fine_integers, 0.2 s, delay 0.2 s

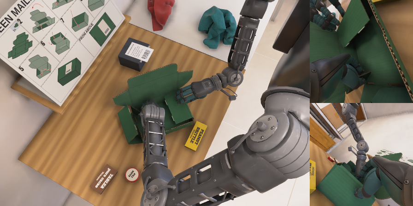R 327 8 87, 56 48 -67, 36 59 73, 48, tips 15 16 124, 21 78 126, 4 80 125, -13 77 121. L 469 127 37, 60 22 -77, 10 93 35, 0, tips 14 -38 123, 23 -53 125, 5 -51 125, -10 -43 56. Base. Camera 161 483 1138, 23 -36 -91, -88 -47 -4
32655,767,8690,8077,24117,9722,4797,1539,1604,12437,2075,7786,12557,379,8016,12524,-1267,7721,12143,46929,12658,3684,2713,24748,4044,0,1425,-3837,12320,2313,-5307,12476,546,-5099,12454,-990,-4302,5606,0,0,0

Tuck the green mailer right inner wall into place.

32634,599,7784,8575,25130,7879,3484,1550,2432,12422,2074,7178,12539,380,7445,12507,-1266,7130,12145,46621,12656,3254,2792,24811,4157,15,1805,-6885,10822,1868,-3298,11402,543,-4981,12412,-989,-4310,5608,-1,-5,0
